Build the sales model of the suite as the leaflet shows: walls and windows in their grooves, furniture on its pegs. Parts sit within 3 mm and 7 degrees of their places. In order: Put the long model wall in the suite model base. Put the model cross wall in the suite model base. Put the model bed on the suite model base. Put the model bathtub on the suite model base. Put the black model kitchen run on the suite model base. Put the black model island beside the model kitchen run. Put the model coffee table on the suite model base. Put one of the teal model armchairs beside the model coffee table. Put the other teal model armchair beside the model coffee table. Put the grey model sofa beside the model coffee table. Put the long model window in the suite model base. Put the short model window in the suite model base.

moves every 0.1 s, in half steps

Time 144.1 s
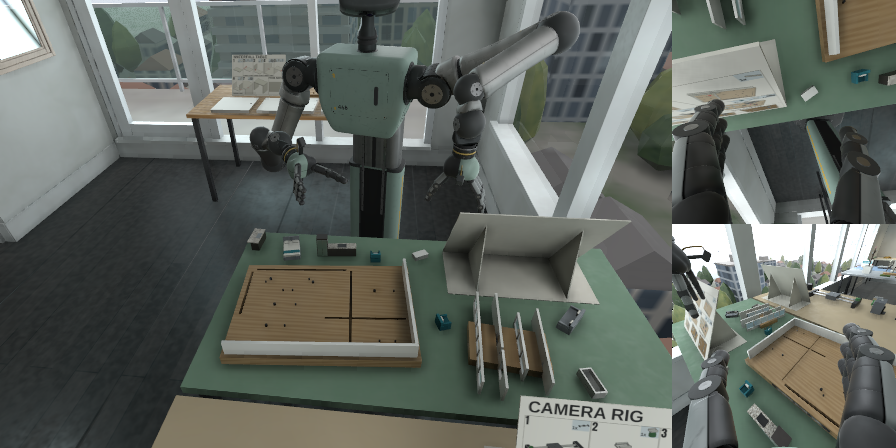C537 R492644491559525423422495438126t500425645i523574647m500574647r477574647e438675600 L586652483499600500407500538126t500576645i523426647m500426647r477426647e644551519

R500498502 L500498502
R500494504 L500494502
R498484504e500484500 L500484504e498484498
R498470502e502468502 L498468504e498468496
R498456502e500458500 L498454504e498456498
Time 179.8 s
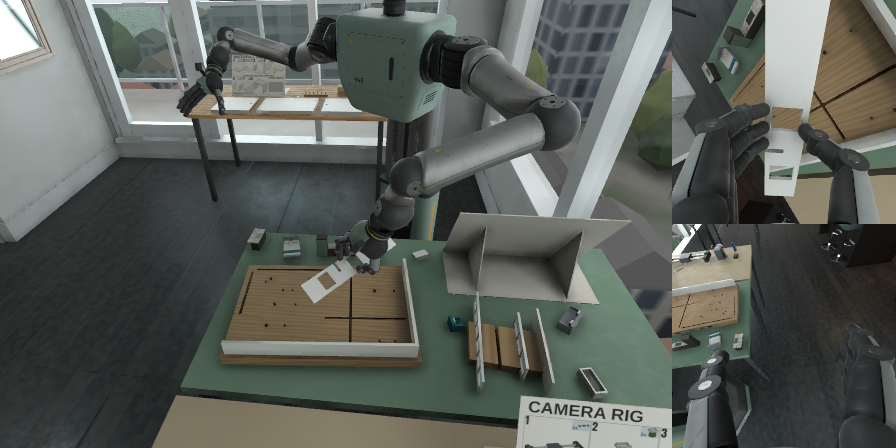C537 R386619585483557420402500521126t500425645i523574647m500574647r477574647e466596662 L509656430467586539557551435033t500526645i523475646m500476647r477475646e604571423

L434496525515530514500
L432498526515530514500
L432502526515532511500
L436508525515530508500
L439512522515528508500
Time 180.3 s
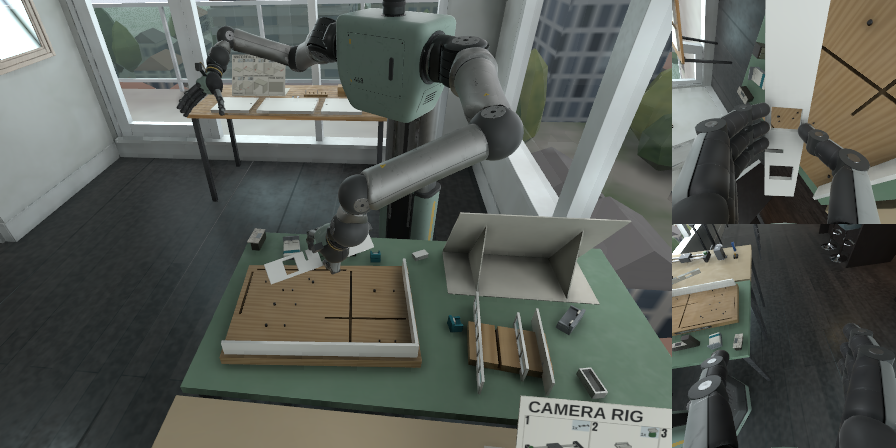C537 R386619585483557420402500521126t500425645i523574647m500574647r477574647e466596662 L490657438473575560531566431033t500526645i523475646m500476647r477475646e579575421

L454522517511522506500
L471528513507514505500
L490526507
L501522501501502501500
L506514500
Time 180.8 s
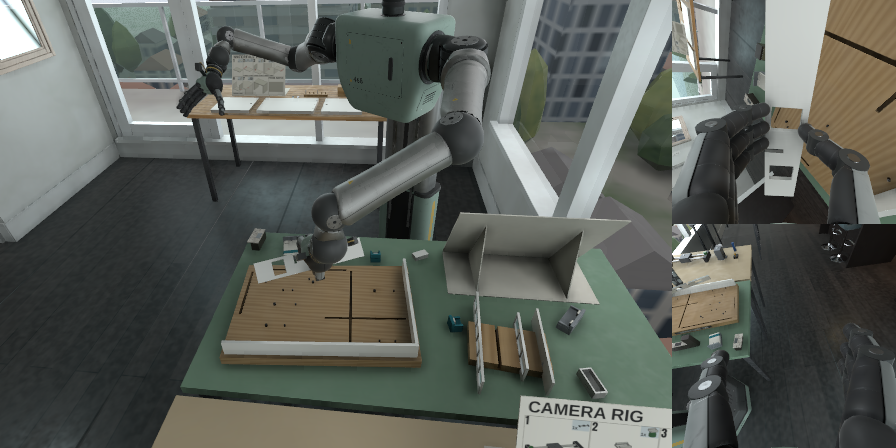C537 R386619585483557420402500521126t500425645i523574647m500574647r477574647e466596662 L484664440478571567522570432033t500526645i523475646m500476647r477475646e563578425

L504512499
L503508500
L501504501
hold
hold
hold
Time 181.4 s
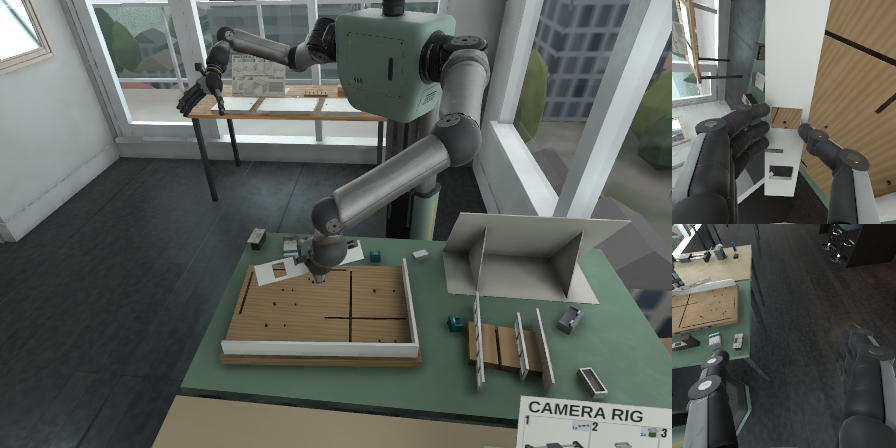C537 R385619585483557420402500521126t500425645i523574647m500574647r477574647e466596662 L484666440478571566522570432033t500526645i523475646m500476647r477475646e562579425

hold
R494496487499504501500t500501500i500499500m500499500r500499500
R480496469496510504500t500505500i500495500m500495500r500495500
R471496450494516505500t500508500i500492500m500492500r500492500
R467496433491520505500t500510500i500490500m500490500r500490500
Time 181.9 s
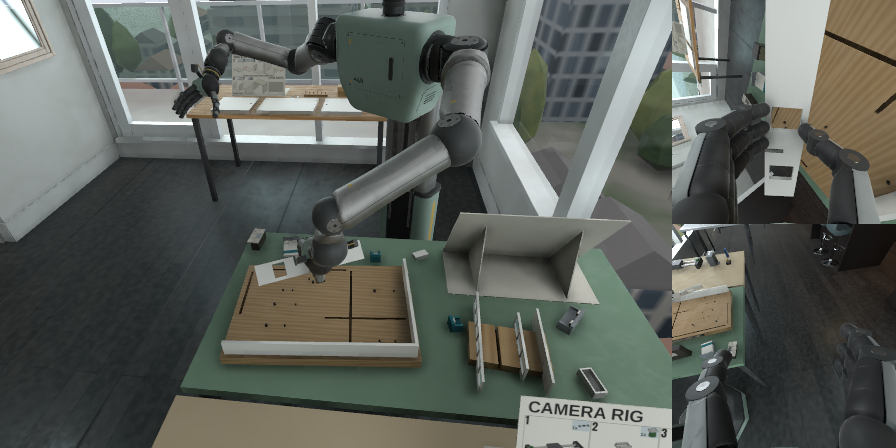C537 R382619580478555420403499526125t500428645i523570647m500570647r477570647e465599660 L484665440477571566523570432033t500526645i523475646m500476647r477475646e562579425

R469496418488524505500t500510500i500490500m500490500r500490500
R475496407486526505500t500508500i500489500m500489500r500489500
R484496401484526501500t500507499i500489499m500489499r500489499
R491498398483524499500t500506499i500489499m500489499r500489499e476528473
R501500397485522498500t500506500i500490500m500490500r500490500 Le497496500
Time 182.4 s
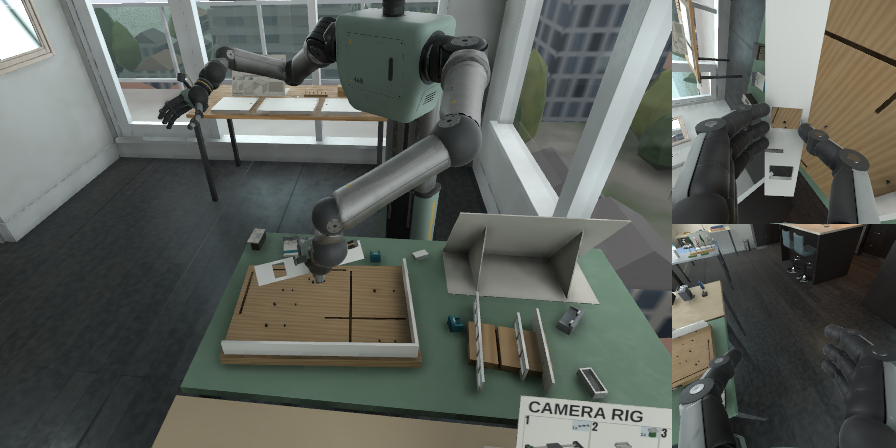C537 R373618553458545421412502548093t500441645i523552646m500552646r477552646e460607653 L484666440477571566522570432033t500526645i523475646m500476647r477475646e562580425

R510500397485522495500t500507499i500489500m500489500r500489500
R517498396483522493500t500508499i500489500m500489500r500489500
R522500399485520492500t500510500i500488500m500488500r500488500
R531502400485518489500t500510500i500488500m500488500r500488500
R535502404485516489500t500510500i500488500m500488500r500488500e472548433
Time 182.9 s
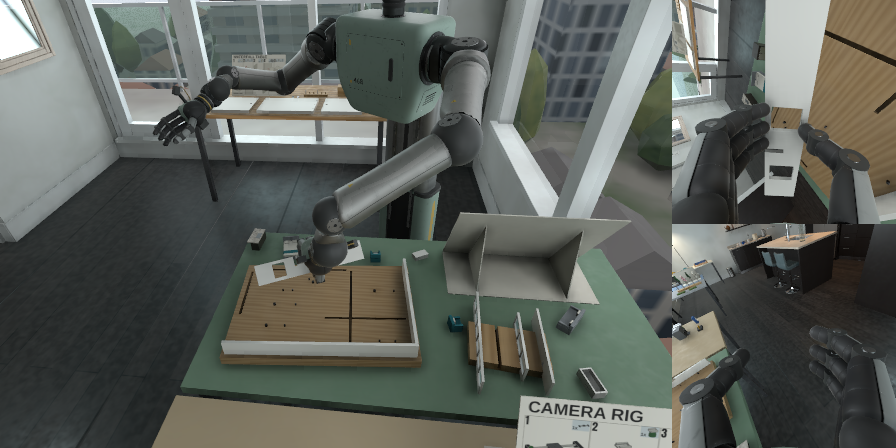C537 R376619527447538424423514562070t500450645i523538646m500538646r477538646e451613642 L484666440478571566523570432033t500526645i523475646m500476647r477475646e562579425

R540504407485516486500t500510500i500488500m500488500r500488500e494586403
R547504406487514485500t500510500i500488500m500488500r500488500e518610373
R554502408487512485500t500511500i500495500m500495500r500495500e541610358
R560504411488512484500t500511500i500495500m500495500r500495500e560600352
R565504414490510482500t500512500i500497500m500497500r500497500e580586350
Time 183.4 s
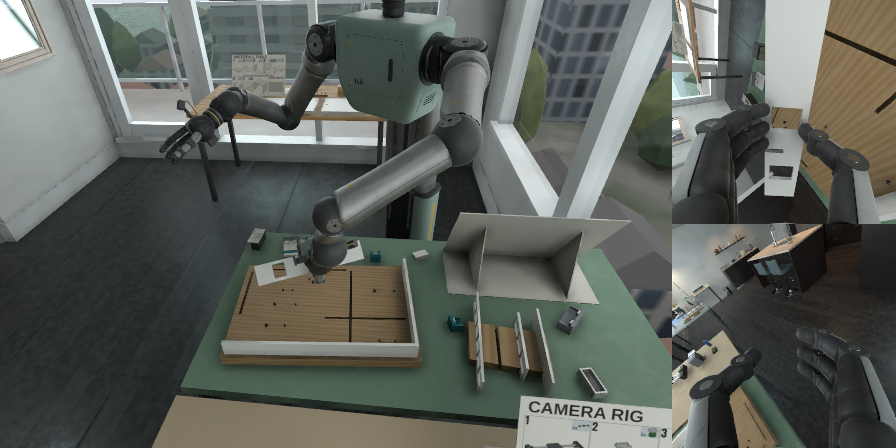C537 R387620501442536427435533569041t500464645i523523647m500523647r477523647e458640610 L484666440478571566523570432033t500526645i523475646m500476647r477475646e562579425

R569504419490510482500t500512500e595566358
R572504422491508481500t500503500i500498500m500498500r500498500e582540394
R573506429491506481500t500512496i500493498m500493498r500493498e538514444
R577506436491506481500t500502500i500499500m500499500r500499500e497500479
R579508442493506480500t500502500i500499500m500499500r500499500e465490491
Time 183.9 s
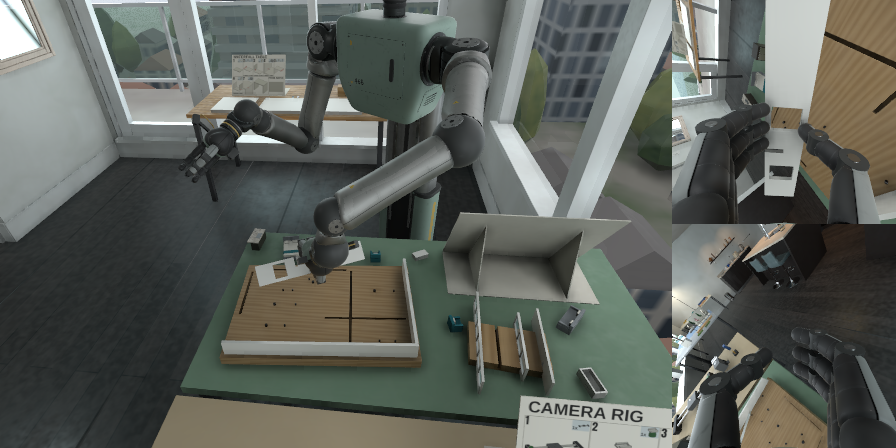C537 R409622477443540428448551569021t500478643i523517646m500517646r477517646e473649586 L484666439477571566522570432033t500526645i523475646m500476647r477475646e563579425

R584508443494504478500t500509498i500497499m500497499r500497499e445480487
R586510449494502478500t500501501i500502501m500502501r500502501e436474480
R589510455497502479500e435472470
R596510457497500479500e437468457
R600512461498498477500i500502500m500502500r500502500e447466451
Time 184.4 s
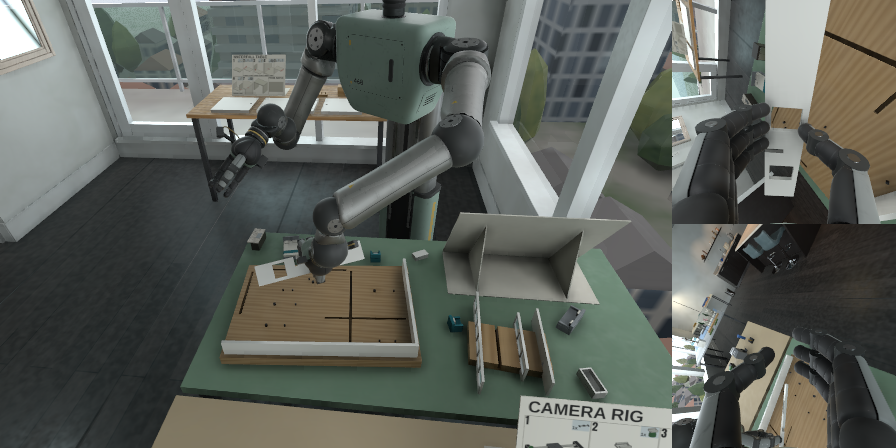C537 R433625462451548427461563568022t500480645i523519647m500519647r477519647e455641581 L484666440477571566522570432033t500526645i523475646m500476647r477475646e563579425

R601514468500498479500e462470448 L503498503
R602512476501496480500t500499500e476474446
R606514480503494479500
R606516486505494479500
R607518493505494479500
